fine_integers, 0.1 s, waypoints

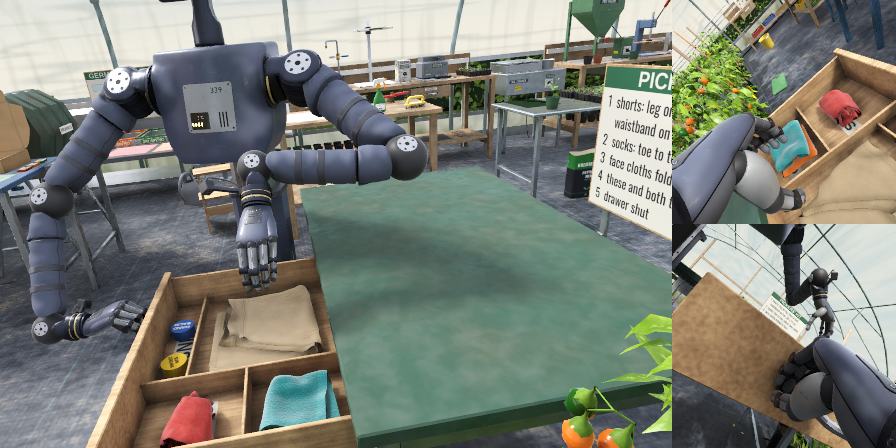R 344 -158 721, -16 77 -61, -12 60 79, 5, tips 15 35 124, 21 56 125, 4 55 124, -12 59 121, -27 61 109. L 415 162 902, 7 2 -100, -98 -19 -7, 64, tips 15 -7 124, 21 -86 125, 4 -87 126, -12 -87 122, -27 -89 109. Base. Camera 1147 473 1317, -91 -17 -38, -15 98 -9
34432,-15791,72088,2721,-27272,-13370,516,1501,3511,12414,2099,5593,12456,404,5461,12368,-1211,5931,12115,-2726,6126,10905,41501,16168,90240,-23772,19674,-624,6418,1487,-727,12426,2131,-8633,12515,401,-8658,12569,-1246,-8687,12190,-2723,-8869,10937,0,0,0

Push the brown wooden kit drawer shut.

33118,-11565,71924,2392,-27419,-13372,1233,1507,3489,12419,2091,6162,12562,417,6334,12690,-1213,5925,12117,-2715,6218,10892,41461,16214,90234,-23789,19673,-782,6544,1490,-737,12428,2136,-8651,12515,405,-8677,12572,-1243,-8706,12191,-2721,-8866,10943,-3,0,4
